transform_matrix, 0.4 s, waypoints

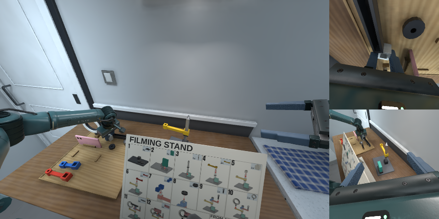R 417 -207 351, 47 80 -37, 88 -42 21, 110. L 511 456 34, 11 33 -94, -95 30 -1, 27. Base. Camera 117 20 531, 83 19 -53, 22 -97 0
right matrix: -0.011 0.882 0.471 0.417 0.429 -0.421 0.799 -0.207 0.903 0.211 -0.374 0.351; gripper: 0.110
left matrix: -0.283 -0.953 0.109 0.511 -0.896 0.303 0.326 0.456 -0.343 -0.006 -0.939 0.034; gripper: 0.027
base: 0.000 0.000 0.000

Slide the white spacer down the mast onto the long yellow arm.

left matrix: -0.282 -0.953 0.109 0.511 -0.896 0.302 0.326 0.455 -0.343 -0.006 -0.939 0.051; gripper: 0.001
